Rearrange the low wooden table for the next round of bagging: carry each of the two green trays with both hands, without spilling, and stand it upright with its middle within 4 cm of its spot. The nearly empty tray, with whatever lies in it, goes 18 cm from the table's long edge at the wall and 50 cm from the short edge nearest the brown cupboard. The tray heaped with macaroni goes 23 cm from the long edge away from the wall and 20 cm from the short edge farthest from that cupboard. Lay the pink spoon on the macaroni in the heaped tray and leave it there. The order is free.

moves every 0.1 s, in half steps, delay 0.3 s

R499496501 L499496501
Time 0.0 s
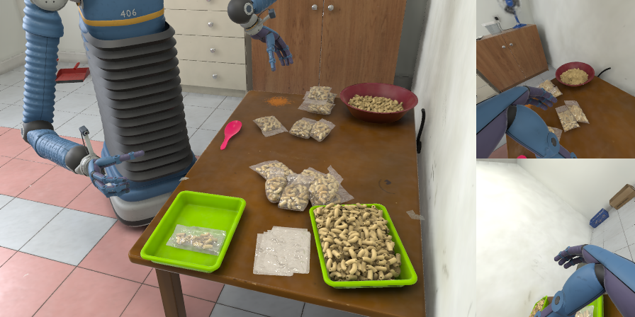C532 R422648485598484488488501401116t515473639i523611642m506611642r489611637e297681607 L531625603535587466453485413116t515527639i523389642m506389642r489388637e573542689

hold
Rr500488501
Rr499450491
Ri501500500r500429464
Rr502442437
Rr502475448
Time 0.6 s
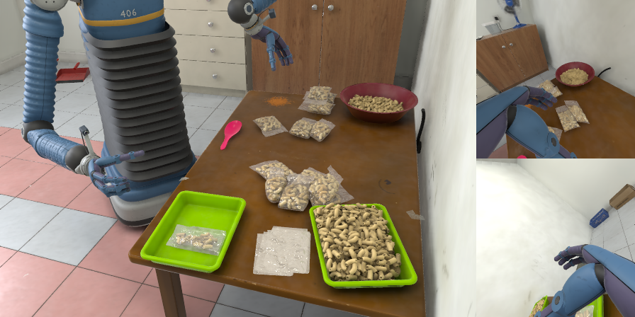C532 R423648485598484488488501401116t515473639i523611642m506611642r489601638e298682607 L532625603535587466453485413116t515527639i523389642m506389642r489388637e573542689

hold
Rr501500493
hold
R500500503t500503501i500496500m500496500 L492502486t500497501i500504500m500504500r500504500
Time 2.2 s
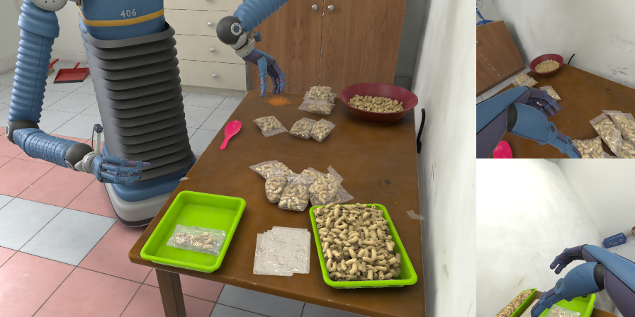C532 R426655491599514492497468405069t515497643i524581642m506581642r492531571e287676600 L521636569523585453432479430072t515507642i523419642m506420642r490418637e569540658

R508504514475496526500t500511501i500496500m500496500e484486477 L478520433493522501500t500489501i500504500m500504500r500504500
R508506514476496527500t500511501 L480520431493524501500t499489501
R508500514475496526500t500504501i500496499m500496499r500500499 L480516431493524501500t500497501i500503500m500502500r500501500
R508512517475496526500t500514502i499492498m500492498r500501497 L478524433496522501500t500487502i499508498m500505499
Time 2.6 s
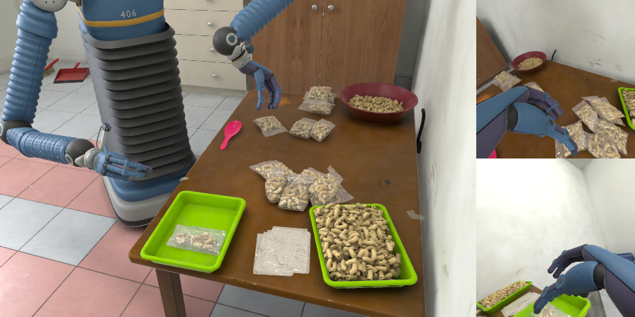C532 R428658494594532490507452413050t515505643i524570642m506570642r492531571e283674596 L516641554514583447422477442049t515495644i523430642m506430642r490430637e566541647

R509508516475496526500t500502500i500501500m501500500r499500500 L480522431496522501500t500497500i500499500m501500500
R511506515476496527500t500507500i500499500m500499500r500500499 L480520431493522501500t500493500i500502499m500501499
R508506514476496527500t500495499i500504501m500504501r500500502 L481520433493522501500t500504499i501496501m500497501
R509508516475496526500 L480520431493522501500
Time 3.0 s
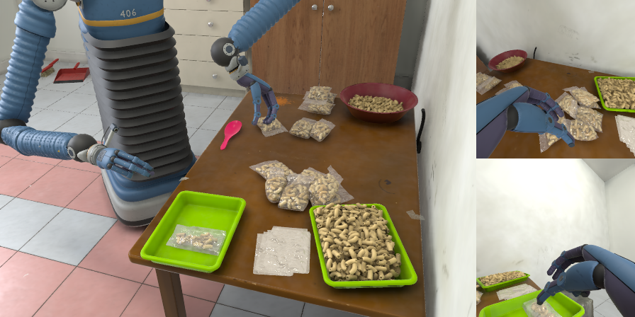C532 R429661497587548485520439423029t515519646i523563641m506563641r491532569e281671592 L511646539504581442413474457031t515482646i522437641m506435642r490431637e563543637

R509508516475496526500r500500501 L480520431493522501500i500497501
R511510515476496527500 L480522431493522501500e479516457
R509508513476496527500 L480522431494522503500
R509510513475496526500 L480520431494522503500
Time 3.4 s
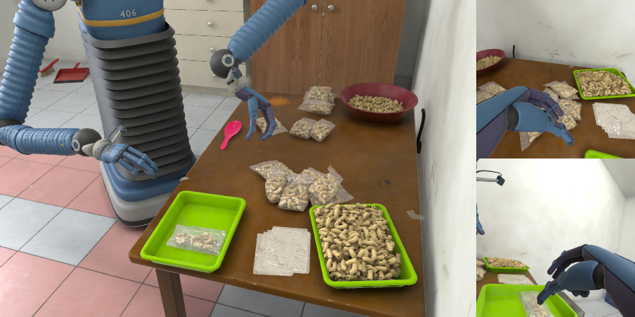C532 R431664499576561477535432435037t515515645i523567642m506567642r491532571e279669589 L506651523494579439408472473037t515485645i523433642m506432642r490431637e560546629

R509510513475496526500 L481520433494522500500
R511512515475496526500 L483520431494522500500
R511512512475496526500 L481520430493522501500
R510514510476496527500 L481520430493522501500e475522461
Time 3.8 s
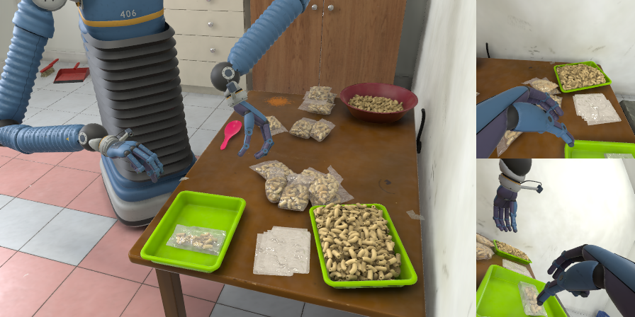C532 R433667501564570467550430449038t515515645i523567642m506568642r491532571e279668585 L501657508483576438405470490038t515485645i523432642m506432643r490431637e556549620

R510514510476496527500 L480522431493522501500e472522458
R511514509475496526500 L480522429493522501500
R511518509475498526500 L480528429494522503500
R510518505478498523500 L479532424496520501500
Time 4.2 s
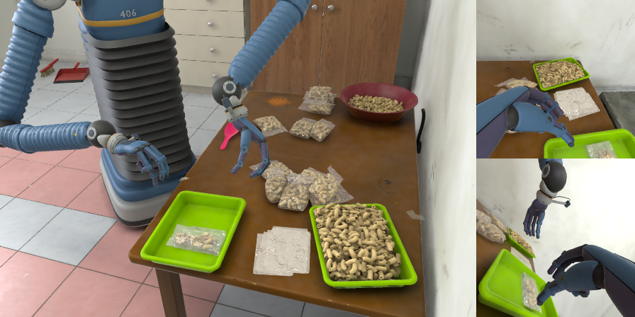C532 R434671503550574455566434463038t515515645i523567642m506568642r491532571e280667581 L496662492472574439405470507038t515485645i523432642m506432643r490431637e551554613

R508520503484498518500 L477542423496514501500
R506520500491498511500e506494486 L477552437496508501500e451550447
R504514499497498506500e505496490 L483552458
R501506499e504498496 L489534480
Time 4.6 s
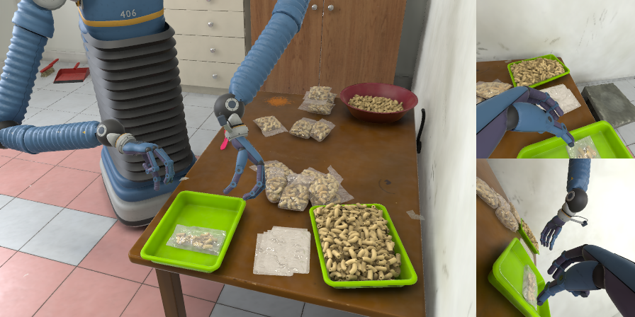C532 R435675503537573443577442476038t515515645i523567642m506568642r491532571e282667579 L490669476462572442408469523038t515485645i523432642m506432643r490431637e544559604

R501502501e504502499 L495514494
Re503500497 L500500500
hold
L501496501500500500500
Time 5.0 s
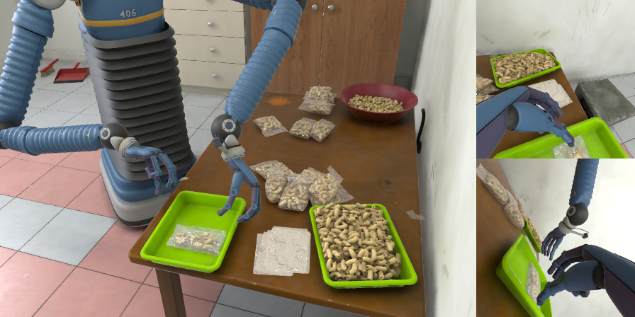C532 R436679503535573442580444478038t515515645i523567642m506568642r491532571e283666577 L487678468460571442408469525038t515485645i523432642m506432643r490431637e536567596

hold
hold
R500494503
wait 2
R501498499 L500500500i500501500m500501500
R505510490t500501500 L496510490t500497500i500503500m500503500r500503500
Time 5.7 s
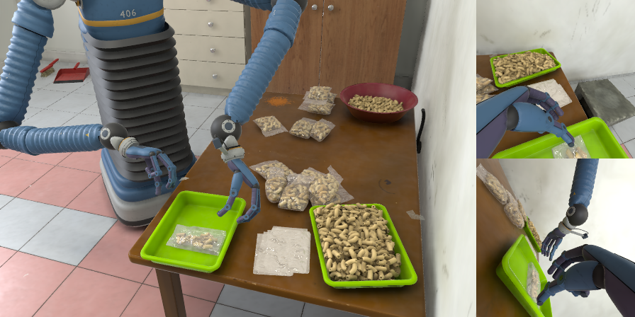C532 R436679503535573442580444478038t515515645i523567642m506568642r491532571e283666577 L487678468460571442408469525038t515485645i523432642m506432643r490431637e536568595

R508524482t500506500i500497499m500497499r500500498 L492524480t500495500i500503499m500502499r500506500
R509538478t500502500i500498500m500498500r500499500 L492536474t500499500i500501500m500502500r500501500
R509544478t500506500i500497499m500497499r500500499 L494542476t500498500i500503500m500503500r500502500
R506546486t500499500i500501501m500500501r500500501 L495544483t500495501i500502500m500501500
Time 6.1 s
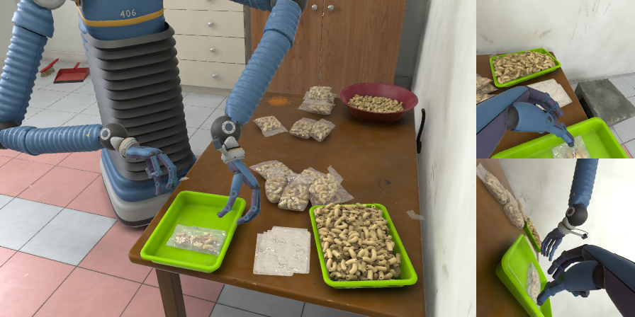C532 R437680502535573442580444478038t515515645i523567642m506568642r491532571e284666577 L487680467460571442408469525036t515485644i523433642m506433643r490432637e535569594

R503542494m500501501 L496544493t500485500i499506498m500503498r500502500
R500534500 L500536500t500499500i500501500m500501500e481532491
R500524500t500502500i500498500m500498500 L500524503t500498500i500503500m500503500r500504500
R503510500t500504500i500494500m500495500 L499508501t500491500i500507499m500505500r500507500
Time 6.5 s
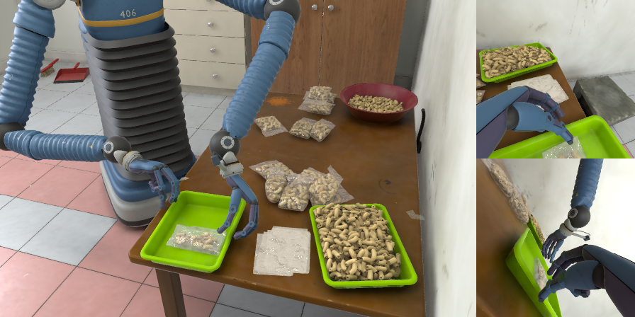C532 R438689497535573442580444478030t515520645i523565642m506565641r491531570e287668578 L485689462460571442408469525029t515480645i523437642m506436642r490436637e530576590

Rt500504500m500495500 L496502501t501480499i499511497m500507498
Rt500504500i500494500m500495500 L494500503t501480499i499509497
R501498501t500504500i500494500m500500499 L494500503t501480498i499511497m500506499r500503500
Rt500504499i500499499 L494500503i498512496m500505499r500504500
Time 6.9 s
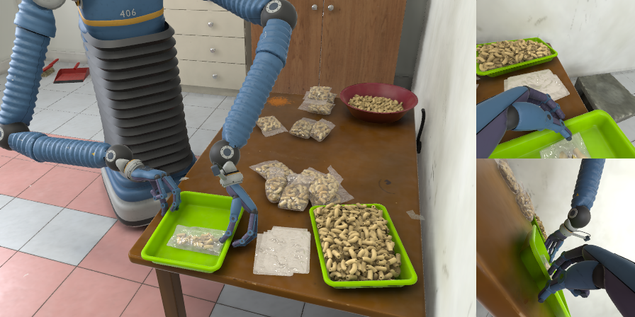C532 R439695497535573442580444478029t515520645i523564642m506563642r491531570e289670581 L485695462460571442408469525018t516474645i523442641m506440642r490440638e528581589

Rt500504499 L493500504i498514495r500504500
Rt500505500 Lr500503500
Rt499505499 L494502503i498515495
Rt499505499
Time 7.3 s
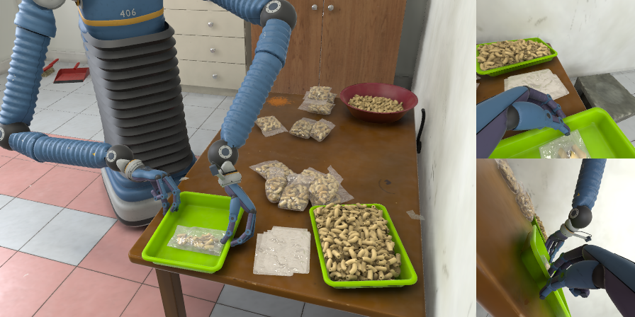C532 R439695497535573442580444478021t515525644i524559643m506562642r491531570e289670581 L484695462460571441408469525007t516467645i523442642m506448640r490446637e527581589

Rt500505499
Rt500503500i500498500m500498500
Rt501511499i499494498m500494498r500501497
Rt502520498i498490496m500490496r500500496
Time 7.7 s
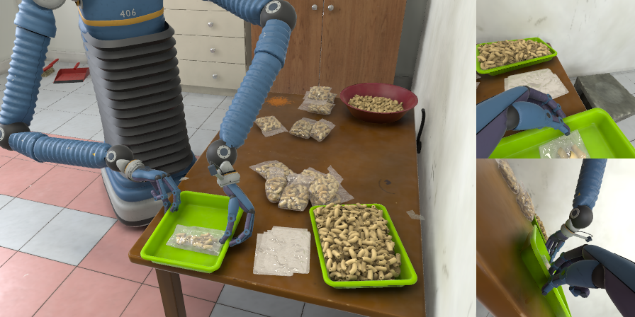C532 R439696497535573442580444478014t515532644i524560642m506563642r491531570e289670581 L483695462461571441408469525006t516467645i524442642m506449639r490448637e527581589

Rt502523497i498489496m500490496r500500496
R500494500t502523497i498488496m499489496r500501496 L498498504
R500486500r500501496 L497490503
R501474501r500501497 L497478503i497516494m500501500
R501460501r500501497 L499460501
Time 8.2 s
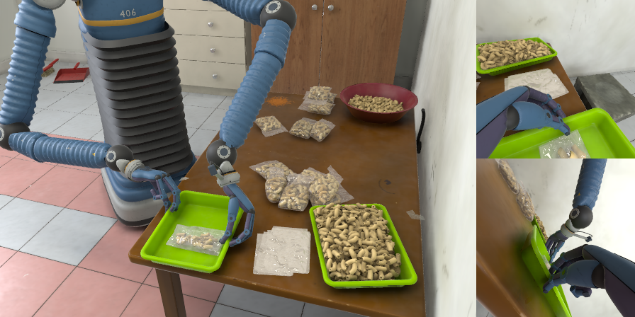C532 R439695497535573442580444478010t514536644i523559642m507561642r491532567e289670581 L483695462461571441408469525006t516467645i524442642m506449639r490448637e527581589

R501448499e497486473 L500448503
R500444500r500501497e495484469 L500444503500502500500i497517493e507466499
R500448500e495484472 L498450504e506468500
R501466499t503522497r500501498e501490483 L500464503e503482500
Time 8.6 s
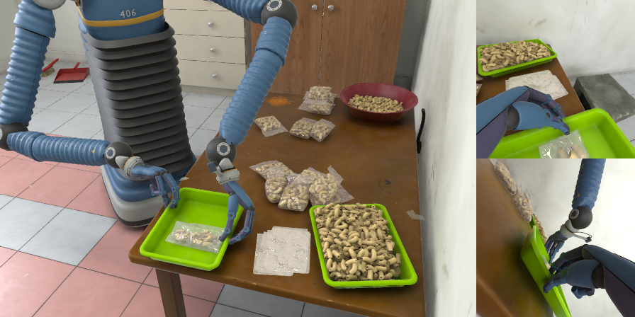C532 R439693497535573442580444478009t514536644i523559642m506561642r491533562e288669580 L483692462461571441408469525006t516466645i524442642m506449640r490448637e528578590

R501484499e503496492 Le499498499
Re504500496
R500498500
hold
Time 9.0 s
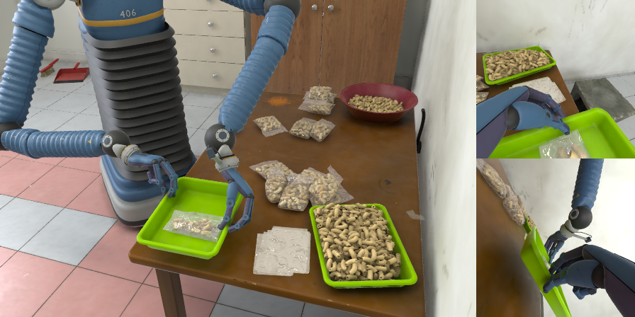C532 R439682497535573442580444478009t514536644i523559642m506561642r491534559e287666575 L483681462461571441408470525006t516466645i524442642m506449640r490449637e530571590

R501494501 L500494506
R512486508 L510486510
R525474515 L523474519
R540462525 L539462530
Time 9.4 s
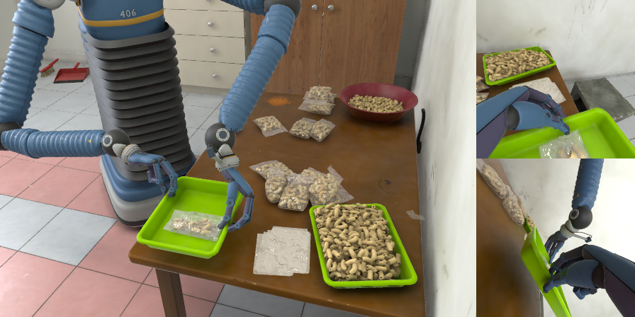C532 R439682497535573442580444478009t514536644i523559642m506561642r491535558e287666575 L483681462461571442408469525006t516466645i524442642m506449640r490449637e530571590

R555454536 L554456540
R568454543500498500500e563516488 L569456551500498500500i496518492e551466551
R575460548500496500500e568514485 L580462559500496500500e553468560
R578472548500492500500e566512485 L584472564499494501500e554478564
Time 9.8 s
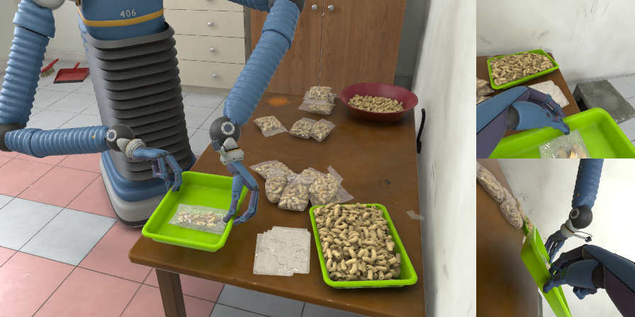C532 R444677500535573442580444478009t514536644i523558642m506561642r491535558e291667574 L488677465461571442408470525006t516466645i524442642m506449640r490449637e535567594

R576482547500490500500e563506485 L584484567499490501500e550488565
R573492544500486500500 L584492570500486500500
R569494539500484500500 L582494571501484501500
R569496536500482500500t504523496r500501499 L584498572501484501500e540502567
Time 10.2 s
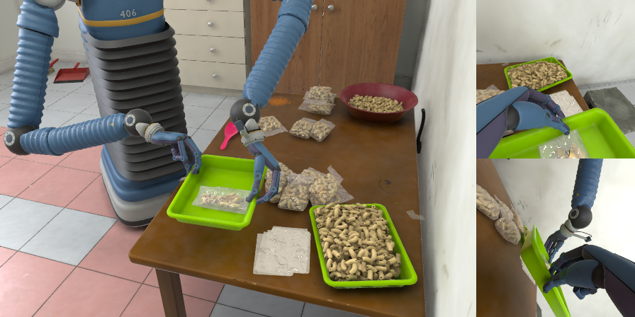C532 R459670510537573443580444481009t514536644i523558642m506561642r491535558e303670572 L505670477463571440407470522006t516466645i522442642m506449640r490449637e547560607

R569496536500482500500 L582498571500484500500e536498565
R571496535501482499500 L581496572500484500500e533500565
R571496535501482499500 L581496572500482500500e532502566
R570496534500482500500 L581496572500482500500e533518576
